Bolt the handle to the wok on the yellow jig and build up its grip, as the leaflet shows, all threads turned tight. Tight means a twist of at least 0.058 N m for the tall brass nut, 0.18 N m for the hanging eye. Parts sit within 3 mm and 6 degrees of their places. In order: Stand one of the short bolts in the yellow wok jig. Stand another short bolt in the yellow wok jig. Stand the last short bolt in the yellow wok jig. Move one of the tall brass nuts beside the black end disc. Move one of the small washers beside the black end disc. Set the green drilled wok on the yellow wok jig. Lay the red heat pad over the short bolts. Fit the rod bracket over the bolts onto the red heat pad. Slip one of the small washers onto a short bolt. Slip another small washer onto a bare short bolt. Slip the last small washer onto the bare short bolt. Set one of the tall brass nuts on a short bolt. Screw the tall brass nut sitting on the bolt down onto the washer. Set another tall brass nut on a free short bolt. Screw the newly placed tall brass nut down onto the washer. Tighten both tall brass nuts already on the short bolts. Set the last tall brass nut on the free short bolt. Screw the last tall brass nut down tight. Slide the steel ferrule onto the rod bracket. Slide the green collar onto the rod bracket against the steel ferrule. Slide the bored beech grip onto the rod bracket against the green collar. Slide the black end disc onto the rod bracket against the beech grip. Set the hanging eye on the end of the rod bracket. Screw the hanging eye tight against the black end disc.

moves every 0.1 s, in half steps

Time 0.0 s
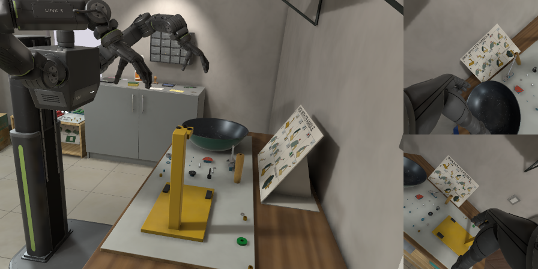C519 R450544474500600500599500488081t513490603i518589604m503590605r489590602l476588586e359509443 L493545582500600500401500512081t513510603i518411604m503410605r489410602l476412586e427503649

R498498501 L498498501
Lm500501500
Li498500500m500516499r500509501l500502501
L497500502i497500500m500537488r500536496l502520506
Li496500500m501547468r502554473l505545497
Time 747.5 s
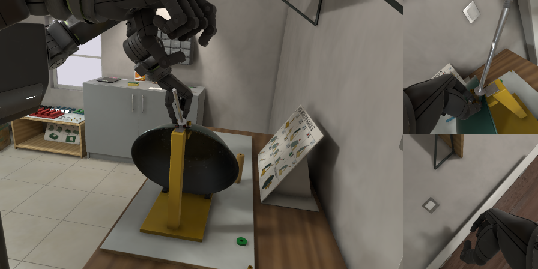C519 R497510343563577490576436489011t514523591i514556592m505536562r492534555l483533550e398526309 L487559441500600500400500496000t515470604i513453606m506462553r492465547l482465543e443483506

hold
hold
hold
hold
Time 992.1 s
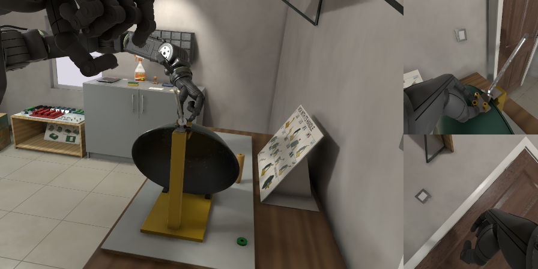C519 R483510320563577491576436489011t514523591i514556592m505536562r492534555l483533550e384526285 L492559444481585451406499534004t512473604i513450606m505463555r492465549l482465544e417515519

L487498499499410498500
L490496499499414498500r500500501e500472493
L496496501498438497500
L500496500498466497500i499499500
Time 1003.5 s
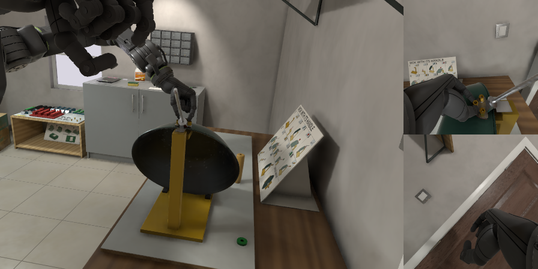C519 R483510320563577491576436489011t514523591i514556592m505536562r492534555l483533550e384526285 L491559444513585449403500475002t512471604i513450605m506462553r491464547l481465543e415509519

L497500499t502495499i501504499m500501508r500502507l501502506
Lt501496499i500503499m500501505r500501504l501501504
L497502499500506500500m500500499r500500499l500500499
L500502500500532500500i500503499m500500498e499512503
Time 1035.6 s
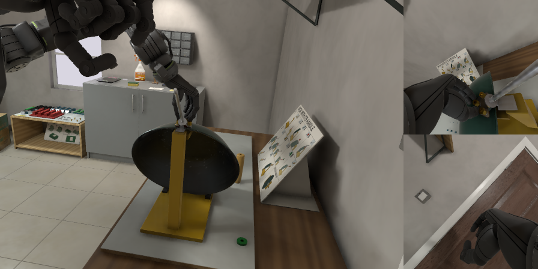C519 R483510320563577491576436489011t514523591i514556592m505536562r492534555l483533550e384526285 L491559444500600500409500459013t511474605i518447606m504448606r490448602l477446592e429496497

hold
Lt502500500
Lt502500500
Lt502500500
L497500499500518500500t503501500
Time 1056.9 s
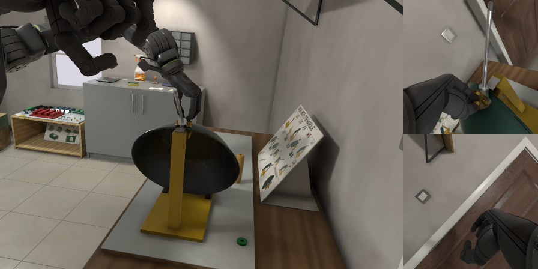C519 R483510320563577491576436489011t514523591i514556592m505536562r492534555l483533550e384526285 L491559444500600500409500541001t512468604i518451606m503458604r489459602l477458592e422503511

hold
hold
Lt503494498i499509497m500499500
Lt503498500i499507498m500498501
Li499508497
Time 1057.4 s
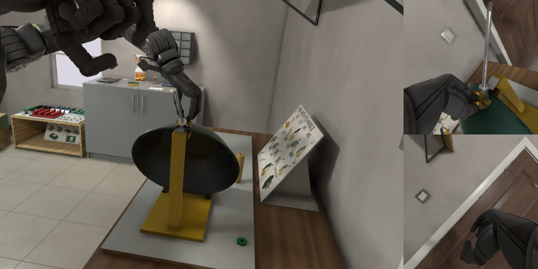C519 R483510320563577491576436489011t514523591i514556592m505536562r492534555l483533550e384526285 L491559444500600500409500541002t513469604i518451606m503457604r489459602l477458592e422503511

Lt502497499
Lt502495498
hold
Lt501493498i500506498
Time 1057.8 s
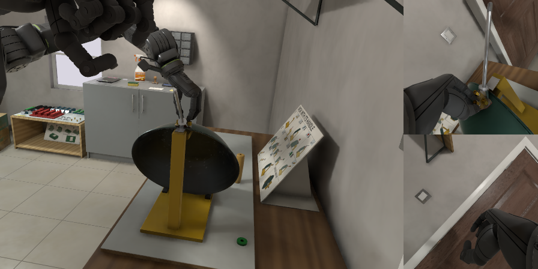C519 R483510320563577491576436489011t514523591i514556592m505536562r492534555l483533550e384526285 L491559444500600500409500541004t514470604i517452606m503456605r489459602l477458592e422503511

Lt501495499i500505499
Lt500498500i500502500
Lt500501500i499500500r500499500
Lt500502500i500499499m500498500r500498500l500498500
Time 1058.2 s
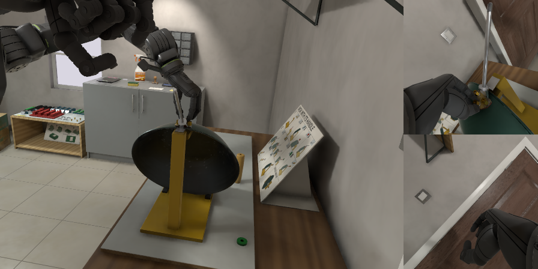C519 R483510320563577491576436489011t514523591i514556592m505536562r492534555l483533550e384526285 L491558444500600500409500541004t513470605i517451606m503456605r489459602l477458592e422503511

Lt500503500i500498499m500497500r500497500l500497500
Lt500503500i500498500m500496500r500497500l500496500
Li500497500r500497500
Lt500501500i500496500
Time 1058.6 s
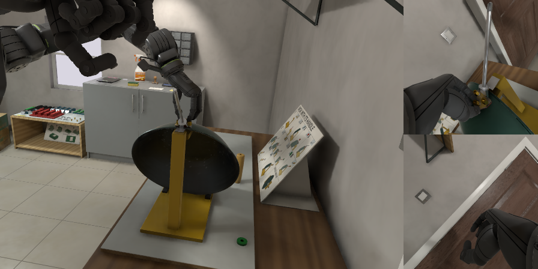C519 R483510320563577491576436489011t514523591i514556592m505536562r492534555l483533550e384526285 L491559444500600500409500541010t513474605i517450605m503452605r489456602l477454592e422503511

hold
hold
L498498501i500496501
L498494501
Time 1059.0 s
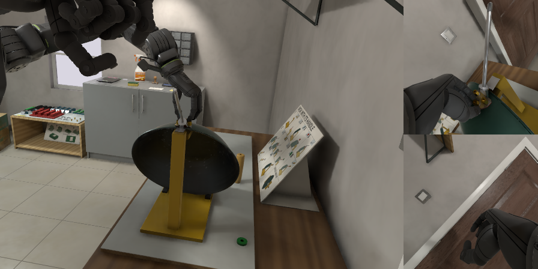C519 R483510320563577491576436489011t514523591i514556592m505536562r492534555l483533550e384526285 L491559444500600500409500541011t513474605i517449605m503452605r489455602l477453592e422503511

L498490501
L498488501500498500500i500497501
L497488499500492500500
L497492499500468500500i500501500m500499500l500499500e506480484
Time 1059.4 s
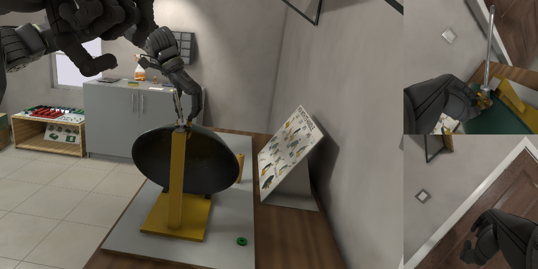C519 R483510320563577491576436489011t514523591i514556592m505536562r492534555l483533550e384526285 L491557444500600500408500540013t513474605i517445606m503452605r489455602l477453592e421502511

L494498499500442500500i500502500m500497501r500494500l500494500e513472472
L494504499500422500500i500503500r500493500
L494508499500410500500l500494500
L497508499502406499500t499499500i501501499m500499500
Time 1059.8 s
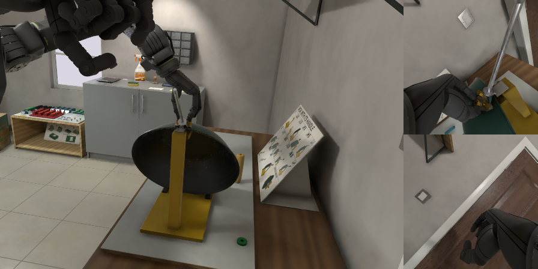C519 R483510320563577491576436489011t514523591i514556592m505536562r492534555l483533550e384526285 L491557444499600500400499502013t513474605i517447606m503449605r489448602l477448592e424498505

L497506499502410499500
L498502501502434499500
hold
hold
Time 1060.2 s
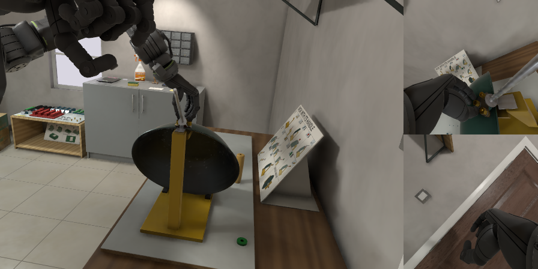C519 R483510320563577491576436489011t514523591i514556592m505536562r492534555l483533550e384526285 L491558444500600500408500461012t512473605i518448605m503448605r489448602l476446592e429495497

hold
Lt501501500
hold
L497500499t501495500i500504500m500505500r500505500l500505500
L497502499
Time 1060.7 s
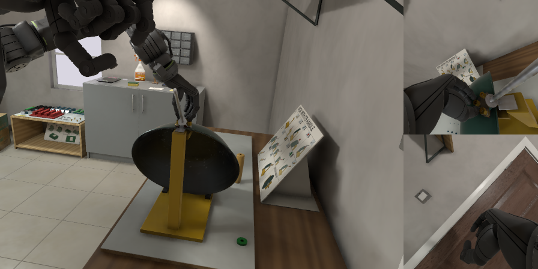C519 R483510320563577491576436489011t514523591i514556592m505536562r492534555l483533550e384526285 L491558444500600500408500460011t512472604i518448605m503449605r489448602l476447592e429495497

Li500504500m500505500r500505500l501506500
Lt500500499i500499500m500505500r500505500l501506500
L498500501500512500500t500498500i500501500r500505500
L498500501500536500500t501494498i499503499m500501499
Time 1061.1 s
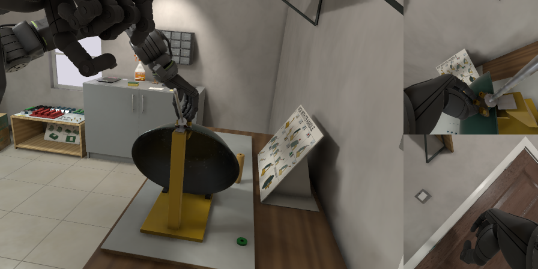C519 R483510320563577491576436489011t514523591i514556592m505536562r492534555l483533550e384526285 L491559444500600500408500462005t512470604i518449606m503456606r489455602l477454592e429496497

L498500501500558500500t501490497i499506498
L498500501500570500500
L499500503497574499500i500507498m500500499r500501500l500501500e475522545
L498498501497574499500t502496499i500506498m501500500
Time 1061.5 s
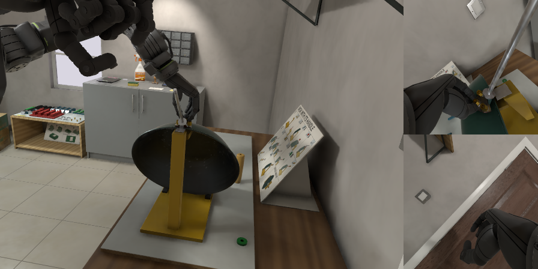C519 R483510320563577491576436489011t514523591i514556592m505536562r492534555l483533550e384526285 L491559444499600501400499492001t512467604i517450605m503455604r489457602l477455592e425499505

L499498498499574498500t502498500i500505499
L499498498499574498500m500499501
L499498498499560498500
L497498499499538498500m499500500
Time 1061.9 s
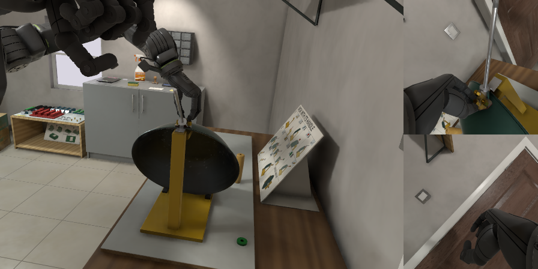C519 R483510320563577491576436489011t514523591i514556592m505536562r492534555l483533550e384526285 L492559444500600500408500538002t512468604i517450606m504455605r489458602l477456592e422503510

Lt502495499
Lt501494498i500505498
Lm500501500
Lt501493498
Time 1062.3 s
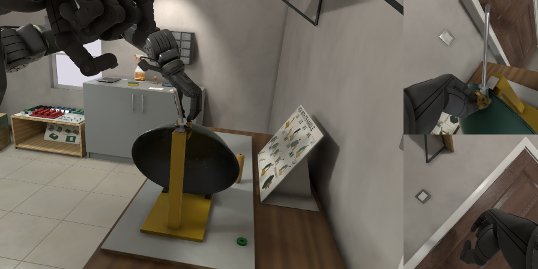C519 R483510320563577491576436489011t514523591i514556592m505536562r492534555l483533550e384526285 L492559444500600500411501545002t512467604i517450605m503455605r489458602l477456592e422504511

Lt501495499i500504499
Lt501499500i500501500
L497498499501500502500t500501500i500499500m500499500r500499500l500499500
L497494499t500502500i500499500m500498500r500498500l500498500
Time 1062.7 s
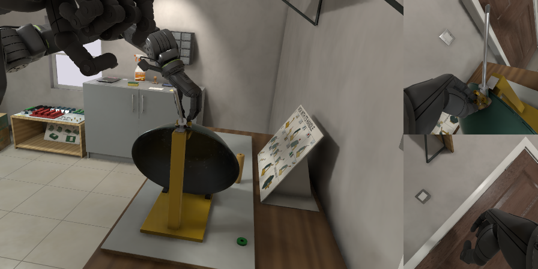C519 R483510320563577491576436489011t514523591i514556592m505536562r492534555l483533550e384526285 L491559444500600500411500545002t511468605i517450606m503456605r489458602l477456592e422504511

L497490499t501502500i500498500m500496500r500497500l500497500
L496488501500496500500t501503500i500497500m500496500r500497500l500497500
L496488501500490500500t501503500i500496500m500496500r500497500l500497500
L496492501500466500500i500496500e504478485
